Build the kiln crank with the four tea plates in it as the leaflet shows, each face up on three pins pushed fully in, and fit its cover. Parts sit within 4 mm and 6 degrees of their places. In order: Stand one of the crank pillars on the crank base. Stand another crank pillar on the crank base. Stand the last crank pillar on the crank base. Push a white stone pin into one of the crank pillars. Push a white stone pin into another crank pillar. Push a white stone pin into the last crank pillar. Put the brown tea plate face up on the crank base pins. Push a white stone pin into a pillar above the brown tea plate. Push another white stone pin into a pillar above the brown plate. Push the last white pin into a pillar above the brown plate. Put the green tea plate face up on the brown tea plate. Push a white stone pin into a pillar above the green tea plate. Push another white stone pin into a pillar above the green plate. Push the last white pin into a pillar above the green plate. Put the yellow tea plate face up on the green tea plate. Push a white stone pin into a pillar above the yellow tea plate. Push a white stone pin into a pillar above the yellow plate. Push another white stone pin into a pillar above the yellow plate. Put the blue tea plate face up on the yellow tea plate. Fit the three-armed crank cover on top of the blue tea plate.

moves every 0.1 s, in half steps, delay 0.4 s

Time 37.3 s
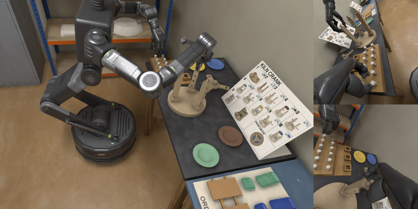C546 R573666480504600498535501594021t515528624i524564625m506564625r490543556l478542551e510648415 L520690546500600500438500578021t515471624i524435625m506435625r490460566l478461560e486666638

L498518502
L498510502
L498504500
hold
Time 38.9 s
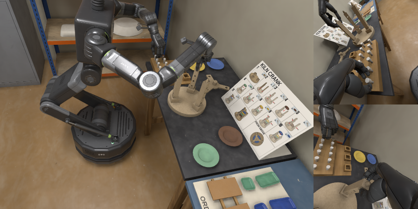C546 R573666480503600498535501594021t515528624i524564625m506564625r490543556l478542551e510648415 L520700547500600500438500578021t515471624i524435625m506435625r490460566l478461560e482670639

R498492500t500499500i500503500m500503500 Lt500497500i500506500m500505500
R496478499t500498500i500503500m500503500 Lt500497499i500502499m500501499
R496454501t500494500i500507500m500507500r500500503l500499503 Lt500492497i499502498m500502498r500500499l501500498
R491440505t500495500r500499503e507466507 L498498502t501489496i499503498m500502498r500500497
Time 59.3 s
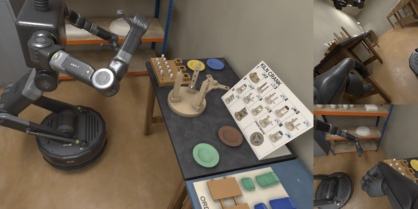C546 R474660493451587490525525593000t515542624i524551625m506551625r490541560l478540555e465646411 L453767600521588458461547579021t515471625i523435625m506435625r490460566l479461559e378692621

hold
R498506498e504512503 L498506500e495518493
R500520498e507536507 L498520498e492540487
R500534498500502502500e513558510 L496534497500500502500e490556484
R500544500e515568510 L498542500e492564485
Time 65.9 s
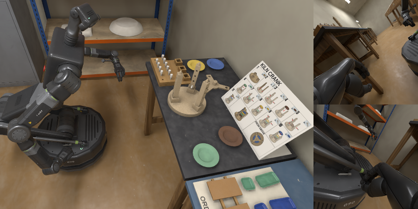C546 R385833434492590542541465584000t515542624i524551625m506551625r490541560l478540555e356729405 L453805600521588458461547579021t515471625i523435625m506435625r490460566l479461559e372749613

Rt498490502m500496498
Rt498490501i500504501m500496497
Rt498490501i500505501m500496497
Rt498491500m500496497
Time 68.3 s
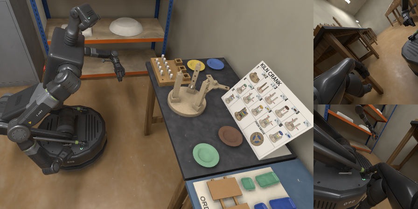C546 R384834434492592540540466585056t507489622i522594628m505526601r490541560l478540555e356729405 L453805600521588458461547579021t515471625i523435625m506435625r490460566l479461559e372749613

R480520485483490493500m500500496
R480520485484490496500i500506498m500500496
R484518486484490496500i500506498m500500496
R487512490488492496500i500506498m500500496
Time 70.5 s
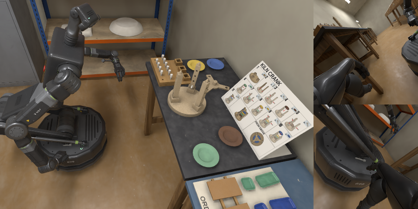C546 R376844426497599514524487596068t507489622i523611622m505532573r490541560l478540555e353728408 L453805600521588458461547579021t515471625i523435625m506435625r490460566l479461559e372749613

Rt499497499i500505497
Rt498487495i500505497m500503498
Rt498486494i500505497m500503498
Ri501505496m500503497
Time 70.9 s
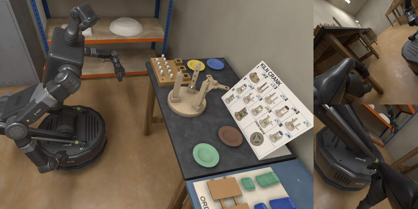C546 R376844426497599514524487596072t507489622i523616620m505535569r490541560l478540555e353728408 L453805600521588458461547579021t515471625i523435625m506435625r490460566l479461559e372749613

Ri501505497
Ri501505496
Rt500496498
Ri500505496
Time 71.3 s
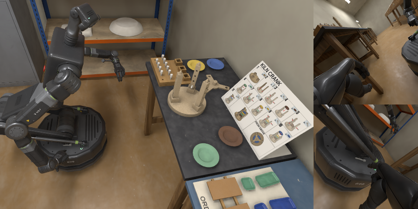C546 R376844426497599514524487596084t506481620i524622616m505539565r490541560l478540555e353728408 L453805600521588458461547579021t515471625i523435625m506435625r490460566l479461559e372749613

hold
Ri500505496
Ri501505496
hold
Ri501505496
Ri500505496
R500500502i500505496
R499502506i500505496
R501506510502500500500i500505496
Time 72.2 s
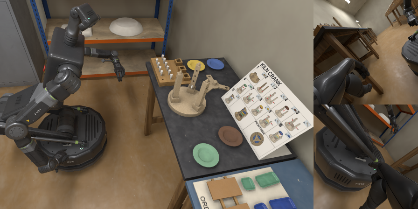C546 R376844426497599514524487596093t506476617i525627613m505541563r490541560l478540555e353728408 L453805600521588458461547579021t515471625i523435625m506435625r490460566l479461559e372749613

R500510514504500501500i500505496
R500512516504500501500i501505496
R499512518504500501500
R501512518504500501500
R499512518504500503500i500502498
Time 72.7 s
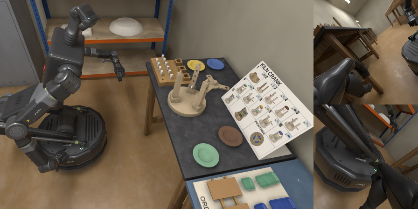C546 R376844427497599514524487596096t506476617i525632609m505541563r490541560l478540555e353729409 L453805600521588458461547579021t515471625i523435625m506435625r490460566l479461559e372749613

R499512518504498503500
R499512518504498501500
R499512518506500501500e509514505
R501512518e512518502
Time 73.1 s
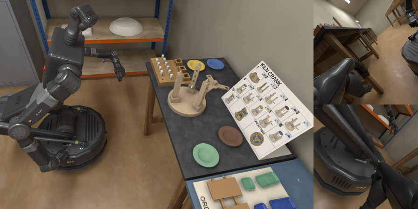C546 R376847431497598517524484596096t506475617i525635606m505541563r490541560l478540555e354732411 L453805600521588458461547579021t515471625i523435625m506435625r490460566l479461559e372749613

R502512516504500501500
R500512516504500501500
R500508514
R499504508502500500500
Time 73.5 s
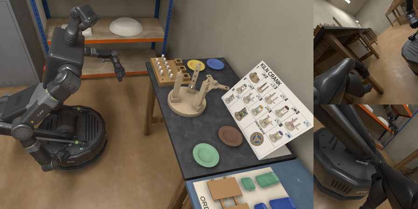C546 R376850436496598521524481595096t506475617i525635606m505541563r490541560l478540555e356736412 L453805600521588457461547579021t515471625i523435625m506435625r490460566l479461559e372749613

R500502502
hold
R502500500
hold
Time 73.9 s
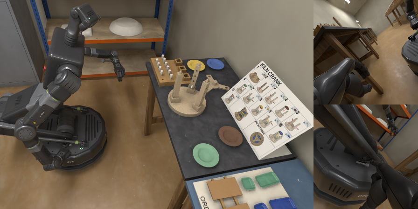C546 R376853439496597523524479595096t506475617i525635606m505541563r490541560l478540555e358738414 L453805600521588458461547579021t515471625i523435625m506435625r490460566l479461559e371749613

hold
R502502502
R503504507
R507508511
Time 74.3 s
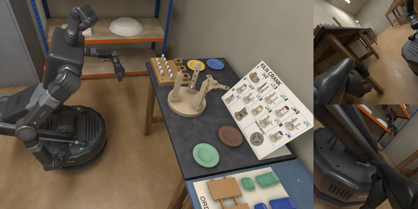C546 R376853440496597524524478595096t506475617i525635606m505541563r490541560l478540555e358739414 L453805600521588458461547579021t515471625i523435625m506435625r490460566l479461559e372749613

R506510513
R506512513
R504510513
R501508510
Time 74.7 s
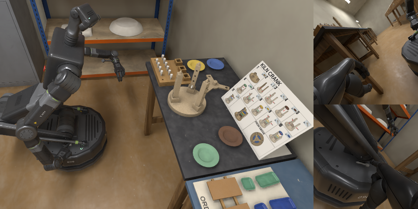C546 R376854440496597524524478595096t506475617i525636606m505541563r490541560l478540555e358740414 L453805600521588458461547579021t515471625i523435625m506435625r490460566l479461559e372749613

R499508506
R499506504
R500504502
R500502500
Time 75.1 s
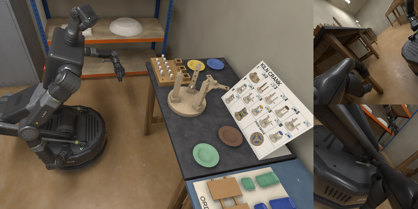C546 R377856443496597524524478595096t506475617i525636606m505541563r490541560l478540555e359742416 L453805600521588457461547579021t515471625i523435625m506435625r490460566l479461559e372749613

R502502498
hold
hold
hold
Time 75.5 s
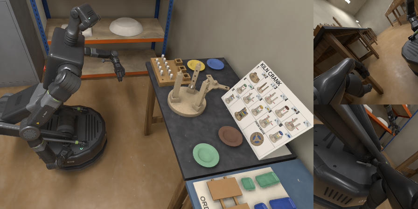C546 R377858444496597524524478595096t506475617i525636606m505541563r490541560l478540555e360743417 L453805600521588457461547579021t515471625i523435625m506435625r490460566l479461559e372749613

hold
R498500500
hold
R500502502
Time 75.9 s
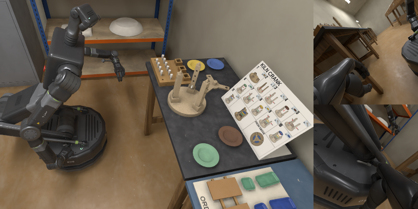C546 R377858444496597524524478595096t506475616i525636606m505541563r490541560l478540555e361744417 L453805600521588457461547579021t515471625i523435625m506435625r490460566l479461559e372749613

hold
Ri500502498
Ri501504496
hold
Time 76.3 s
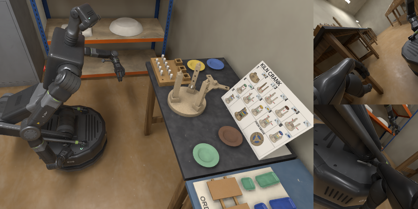C546 R377858444496597524524478595096t506475616i525636606m505541563r490541560l478540555e361744417 L453805600521588457461547579021t515471625i523435625m506435625r490460566l479461559e372749613

Ri500500499
Ri499498502
Ri499496504
R500500500
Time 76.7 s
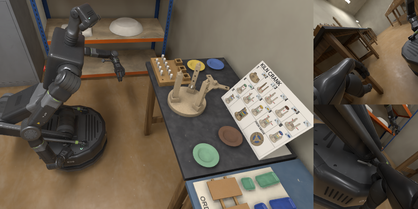C546 R377859444496597524524478595096t506475616i525637604m505541563r490541560l478540555e361744418 L453805600521588457461547579021t515471625i523435625m506435625r490460566l479461559e372749613

R500502498i500498502
Ri500500499
R502502498i501503497
R503504496i501503497
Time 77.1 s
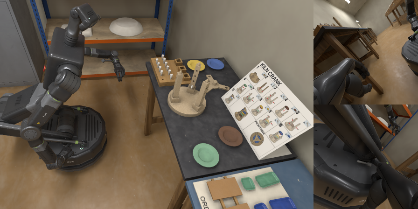C546 R377859444496597524524478595096t506475616i525637604m505541563r490541560l478540555e361744418 L453805600521588457461547579021t515471625i523435625m506435625r490460566l479461559e372749613

R501504496i501500500
Ri500497503
R500500498i499496504
Ri498493506
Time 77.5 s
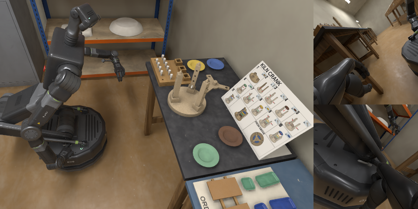C546 R377859444496597524524478595096t506475616i525637604m505541563r490541560l478540555e361745418 L453805600521588457461547579021t515471625i523435625m506435625r490460566l479461559e372749613

Ri498495505
hold
Ri499496503
Ri500500499
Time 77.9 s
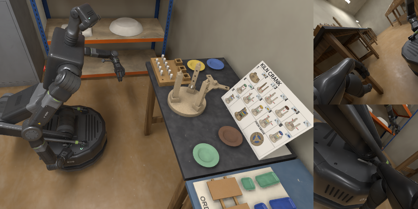C546 R377860444496597524524478595096t506475616i526638603m505541563r490541560l478540555e362745418 L453805600521588457461547579021t515471625i523435625m506435625r490460566l479461559e372749613

Ri501503497
Ri502502498
R500500500i501500501
Ri500498502
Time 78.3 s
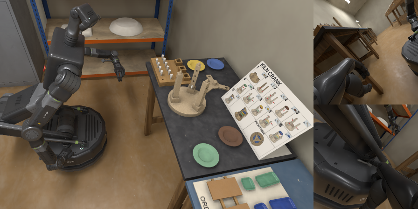C546 R377860443496597524524478595096t506475616i524635606m505541563r490541560l478540555e362745418 L453805600521588457461547579021t515471625i523435625m506435625r490460566l479461559e372749613

R501500496i499497503
R501498494i499495504
R501498492i499494505
R499500490i498494505
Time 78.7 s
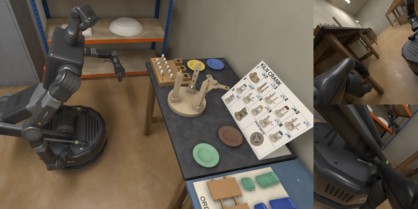C546 R377860443496597524524478595096t506475616i526637604m505541563r490541560l478540555e362745418 L453805600521588457461547579021t515471625i523435625m506435625r490460566l479461559e372749613

R501500492
R501498492i500501499
R501498492i501504497
R499500492
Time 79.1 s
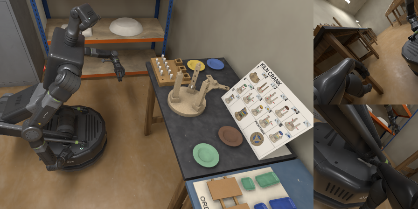C546 R377860442496597524524478595096t506475616i525633608m505541563r490541560l478540555e362745417 L453805600521588457461547579021t515471625i523435625m506435625r490460566l479461559e372749613

R501500492
R501500492
R501500494
R501500494
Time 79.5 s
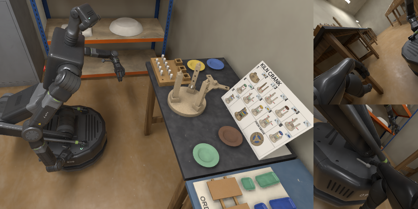C546 R377860440496597524524478595096t506475616i525634607m505541563r490541560l478540555e363745417 L453805600521588457461547579021t515471625i523435625m506435625r490460566l479461559e372749613

R501498494
hold
hold
R498500500
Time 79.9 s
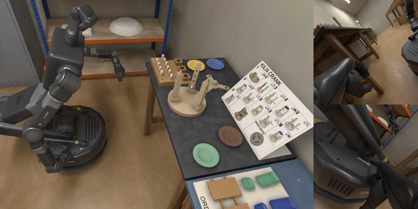C546 R377860439496597524524478595096t506475616i525635606m505541563r490541560l478540555e363745416 L453805600521588458461547579021t515471625i523435625m506435625r490460566l479461559e372749613

R498500498
R498500498
R496502497
R495502495
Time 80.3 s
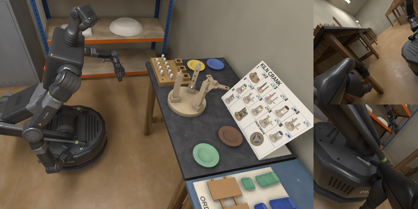C546 R377860438496597524524478595096t506475616i525635606m505541563r490541560l478540555e363745416 L453805600521588457461547579021t515471625i523435625m506435625r490460566l479461559e372749613

R495500493i500500499
R495500491
R495500489
R497498490i500501500
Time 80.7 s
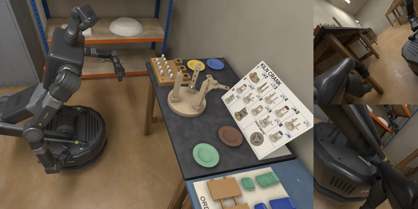C546 R377860438496597524524478595096t506475616i525635606m505541563r490541560l478540555e364746416 L453805600521588458461547579021t515471625i523435625m506435625r490460566l479461559e372749613

R495498489i500500501
R493500489
R493500489
R495500491i500501499
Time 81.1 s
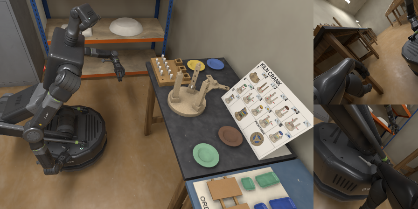C546 R376860436496597524524478595096t506475616i525635605m505541563r490541560l478540555e364746416 L453805600521588457461547579021t515471625i523435625m506435625r490460566l479461559e372749613

R495500491i501503498
R497498493
R497498495
Ri500498502
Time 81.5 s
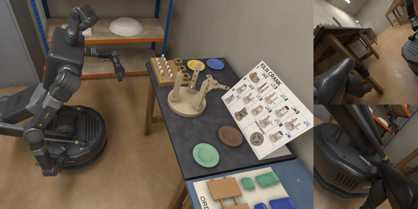C546 R374860434496597524524478595096t506475616i525635606m505541563r490541560l478540555e365746416 L453805600521588458461547579021t515471625i523435625m506435625r490460566l479461559e372749613

hold
hold
hold
hold
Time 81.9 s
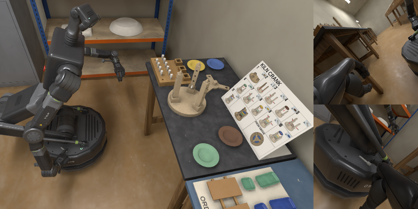C546 R373860432496597524524478595096t506475616i526637604m505541563r490541560l478540555e365746415 L453805600521588458461547579021t515471625i523435625m506435625r490460566l479461559e372749613

hold
R500498500
R502494500
R504490499
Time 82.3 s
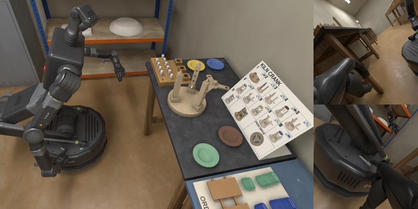C546 R373860432496597524524478595096t506475616i525635606m505541563r490541560l478540555e365746415 L453805600521588458461547579021t515471625i523435625m506435625r490460566l479461559e372749613

R505486497
R503484492
R502482486
R501482480
R499482476
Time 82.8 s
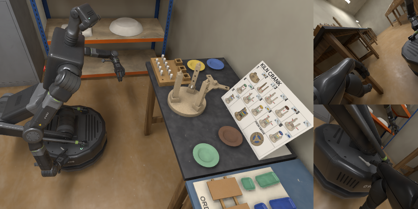C546 R374859432496597524524478595096t506475616i525635606m505541563r490541560l478540555e364745415 L453805600521588458461547579021t515471625i523435625m506435625r490460566l479461559e372749613

R501480476501502504500
R507478483501506510500
R510474497501512518500e495476475
R515470510502518527500
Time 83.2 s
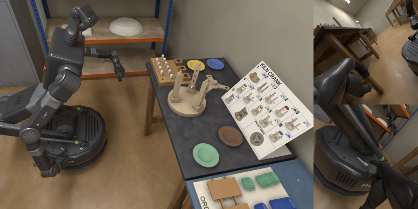C546 R374856430496597523524478595096t506475616i525635606m505541563r490541560l478540555e362742413 L453805600521588458461547579021t515471625i523435625m506435625r490460566l479461559e372749613

R518468519502520531500
R519468521501520533500
R517468521501522533500
R518468519501522533500
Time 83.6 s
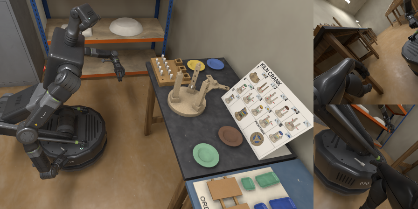C546 R375851426489596524530480593096t506475616i525635606m505541563r490541560l478540555e361738408 L453805600521588458461547579021t515471625i523435625m506435625r490460566l479461559e372749613

R517468521502520531500
R518470519502520529500
R512478512503516523500
R509488507502510514500
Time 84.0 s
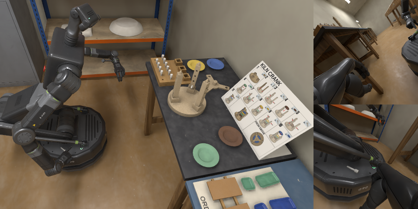C546 R378844431471591528548488587096t506475616i525635606m505541563r490541560l478540555e361732403 L453805600521588458461547579021t515471625i523435625m506435625r490460566l479461559e371749613

R503494505
hold
hold
hold
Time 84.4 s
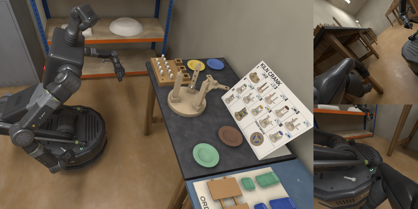C546 R381838435457583535561499579096t506475616i525635606m505541563r490541560l478540555e362729399 L453805600521588458461547579021t515471625i523435625m506435625r490460566l479461559e371749613

Ri499499501m500500501
Rt502503502i496492506m501500502r500500501
Rt506507504i493484511m501501505r500500502l500500501
Rt508510505i492476514m501502507l500500502
Rt507510505i494482510m501501506r500500502l501499504
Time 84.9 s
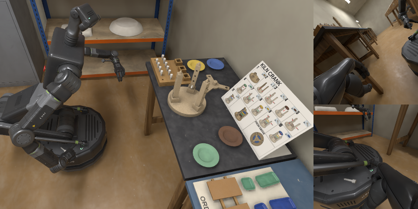C546 R381837435455582536562500578096t506475616i525635606m505541563r490541560l478540555e362728398 L453805600521588458461547579021t515471625i523435625m506435625r490460566l479461559e371749613

Ri497489505m500502505r500500502l501499504
Ri499494503m500502504r500500502
Rr500500502l500500501
hold
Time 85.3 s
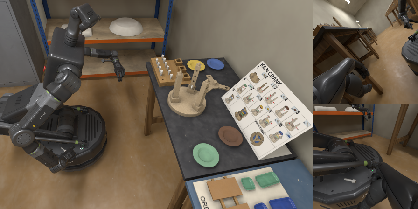C546 R381837435455582536562500578080t512483621i517615620m506542570r490541562l478540556e362728398 L453805600521588458461547579021t515471625i523435625m506435625r490460566l479461559e371749613

Rr500499501
Rr500499501
hold
hold
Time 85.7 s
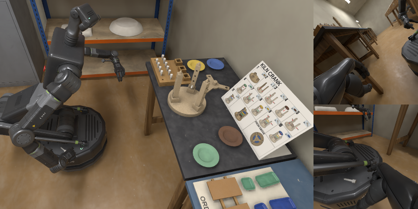C546 R381837435455582536562500578072t515488623i515606623m506544575r490541565l479539560e362728398 L453805600521588458461547579021t515471625i523435625m506435625r490460566l479461559e371749613

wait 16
R500500502t500504501i499490502
R499502504t500510501i499484502
R499506508500498500500t500511501i500484501
R499508510t500512500i500488500
R498510512498496500500t500511500i500489500
R496510512498496498500t500512500i500488500
R496510512t500512500i500488500
R494510511498498500500t500511500i500488500
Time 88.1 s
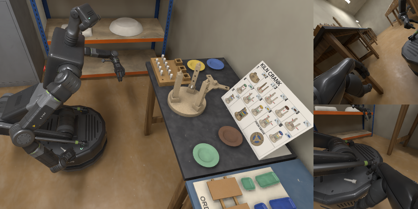C546 R381838436455582536562500579055t515497624i515591626m506544575r490540566l479539560e362729399 L453805600521588458461547579021t515471625i523435625m506435625r490460566l479461559e371749613

R496510512498496498500t500510500i500494500
R498510512t500509500i500495500
R496510512500498500500t500499500
R494510511498496500500t500506499i501488498m500500498r500500499l500500499
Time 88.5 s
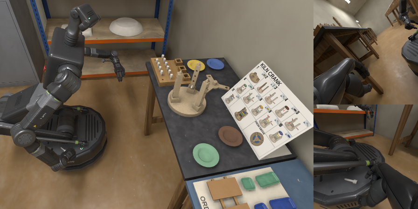C546 R380840439455583534560500580033t515512625i515576625m506544575r490540566l479539560e362731400 L453805600521588458461547579021t515471625i523435625m506435625r490460566l479461559e371749613

R496508512t500502500i500499500m500499500r499500500l501500500
R496506512t500505500l500500501
R496506512t500504499i500499499l500500501
R497506510t500502500i500502500
